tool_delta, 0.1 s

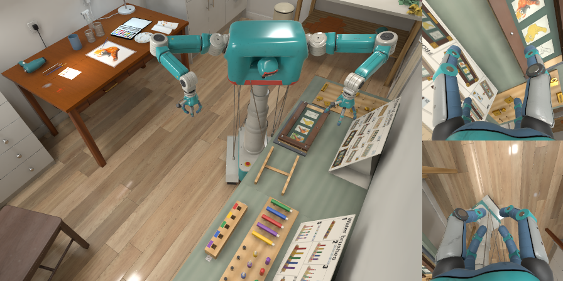R -146 1085 1118, -1 100 0, -6 0 100, 36, tips 0 -24 123, 25 0 123, 0 25 123, -25 0 123. L 636 1086 1067, 0 100 0, -93 0 36, 126, tips 0 72 123, 73 0 123, 0 -72 123, -73 0 123. Base. Camera 1246, -3 77 64, 100 4 0

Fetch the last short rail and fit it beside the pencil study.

R500500500500500500501t500501499i500500501m500500500r500500500 L500500500t500500500i500500500m500500500r500500500 B493505438
